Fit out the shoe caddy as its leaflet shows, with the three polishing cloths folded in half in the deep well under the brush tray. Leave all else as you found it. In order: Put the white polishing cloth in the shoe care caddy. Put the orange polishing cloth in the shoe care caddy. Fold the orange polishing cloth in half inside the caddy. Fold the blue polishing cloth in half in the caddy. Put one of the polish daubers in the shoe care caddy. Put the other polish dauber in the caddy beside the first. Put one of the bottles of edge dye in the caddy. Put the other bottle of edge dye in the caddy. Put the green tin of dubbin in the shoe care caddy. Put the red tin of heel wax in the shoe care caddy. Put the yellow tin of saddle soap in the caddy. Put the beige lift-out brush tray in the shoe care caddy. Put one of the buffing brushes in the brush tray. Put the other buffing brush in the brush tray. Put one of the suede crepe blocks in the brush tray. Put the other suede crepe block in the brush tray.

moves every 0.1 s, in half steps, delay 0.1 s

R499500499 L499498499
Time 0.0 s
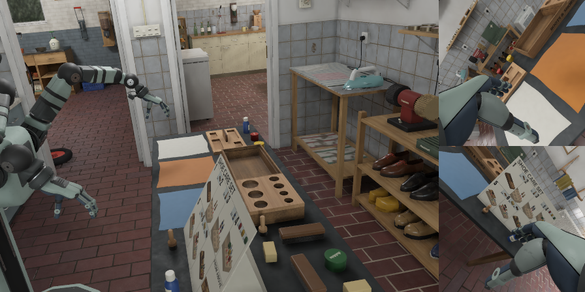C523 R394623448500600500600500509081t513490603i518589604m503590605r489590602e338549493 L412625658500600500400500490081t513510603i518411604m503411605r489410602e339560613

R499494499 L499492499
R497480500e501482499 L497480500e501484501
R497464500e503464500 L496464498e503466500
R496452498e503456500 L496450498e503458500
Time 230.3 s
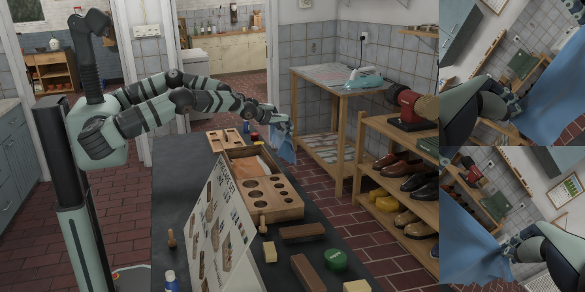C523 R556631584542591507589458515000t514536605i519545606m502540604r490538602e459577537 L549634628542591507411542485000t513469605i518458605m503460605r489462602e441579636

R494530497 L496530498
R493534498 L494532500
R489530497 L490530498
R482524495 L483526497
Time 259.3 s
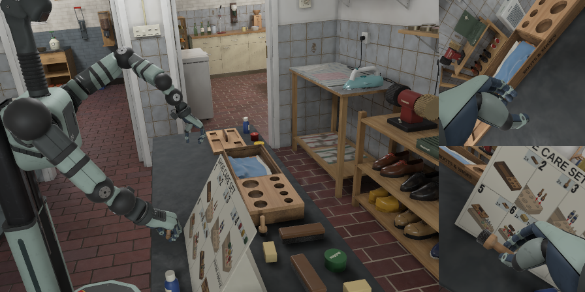C523 R450654465497595530599500510010t513527604i517550605m503550605r490544602e392551429 L460636595479598497403479484036t513485605i518437605m504436605r489436602e395550625

R500480564487504498500
R500478564487504498500
R500480564489504500500
R500480564489504500500
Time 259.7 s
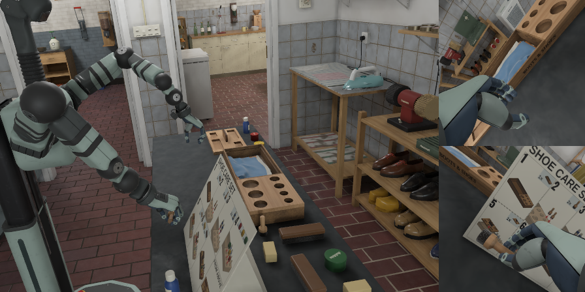C523 R450651477498597523600500508010t513527604i517550605m503550605r490544602e398545437 L460636594479598497403479484036t513485605i518437605m504436605r489436602e395550625

R500480564489504500500
R501480562487504498500
R501480562487504498500
R503482561486504500500
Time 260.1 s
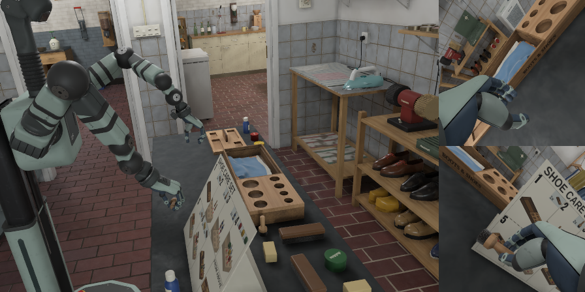C523 R451646492499599512600500504010t513527604i517550605m503550605r490544602e407537454 L460636594479598497403479484036t513485605i518437605m504436605r489436602e395550625

R506484561483504500500
R510484560480502499500
R511484558480500499500
R513484557477500499500
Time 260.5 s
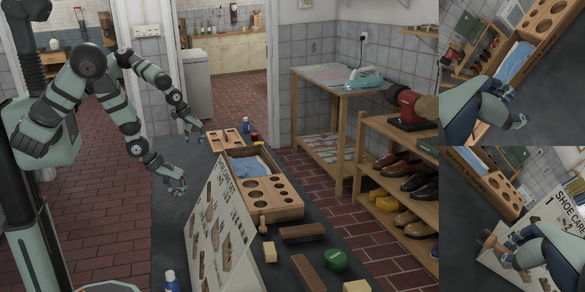C523 R452643503500600501600500502010t513527604i517550605m503550605r490544602e411531481 L460636595479598497403479484036t513485605i518437605m504436605r489436602e395550625

R513486554477500499500
R513486554477500499500e492508582
R513486554477500499500e495514568
R514486553477500499500e493516565
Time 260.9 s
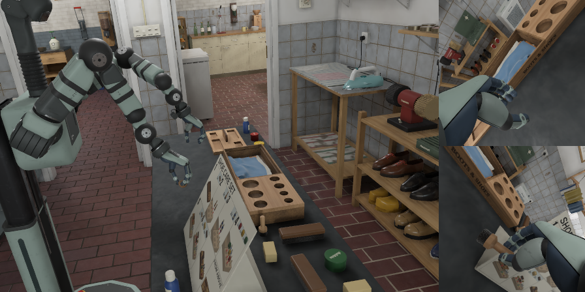C523 R456640517501598481600500502010t513527604i517550605m503550605r490544602e409530502 L460636595479598497403479484036t513485605i518437605m504436605r489436602e395550625

R513488548480500499500
R509488541483500500500e497518544
R505492528489500500500e505518523
R504496516494500500500e507514510
